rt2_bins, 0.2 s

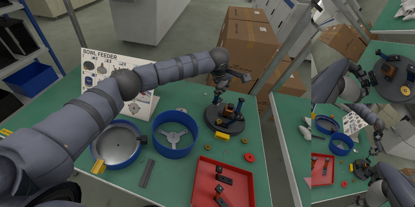R 419 -333 1131, -1 0 -100, 58 82 0, 23, tips 15 21 124, 15 74 126, 6 44 74, -10 40 66, -21 40 59. L 667 -79 991, -3 3 -100, -87 50 3, 14, tips 14 -31 124, 24 -59 126, 6 -61 125, -10 -43 56, -22 -42 51. Base. Head 20 48. Camera 125 25 1439, 63 23 -74, 34 -94 0

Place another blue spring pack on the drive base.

0 128 128 128 128 128 128 194 128 128 128 128 128 128 128 128 128 128 128 128 128 128 128 130 125 122 128 128 127 253 128 128 128 128 128 128 128 128 128 128 128 128 128 128 128 128 128 128 128 128
